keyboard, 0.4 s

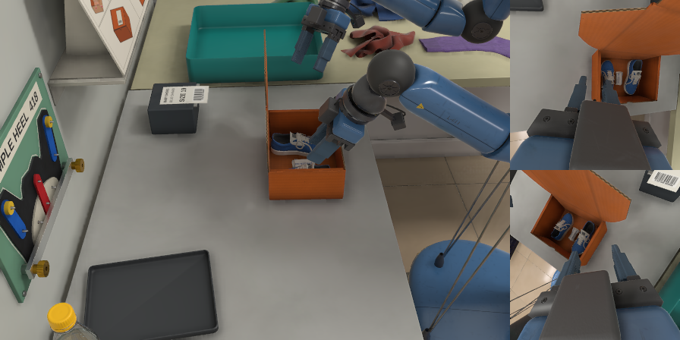R 101 651 1128, -41 77 -48, -65 12 75, 60. L 96 663 827, -47 85 23, 16 -18 97, 32. Base. Camera 826, -2 65 76, 100 3 0

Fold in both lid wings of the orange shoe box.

R> a13 r7 w12 k3 q15 j4 x26 L> a5 r8 s12 i3 e15 j5 z3
